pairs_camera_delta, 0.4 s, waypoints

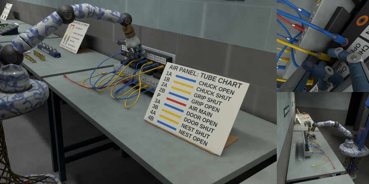R -4 -202 1687, 27 80 54, 74 -53 40, 29, tips 0 28 102, 17 10 147, -17 9 146. Base. Camera 609, 2 -93 -36

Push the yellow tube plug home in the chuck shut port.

position x=-15 y=+8 z=-8 rotation rx=+5.4 ry=+4.5 rz=-6.4 grip=-1 thumb thumb_x=+0 thumb_y=+0 thumb_z=+0 index index_x=-1 index_y=+0 index_z=+0 middle middle_x=+1 middle_y=+0 middle_z=-1 | base forward=+0 left=+0 turn_left=+0.0
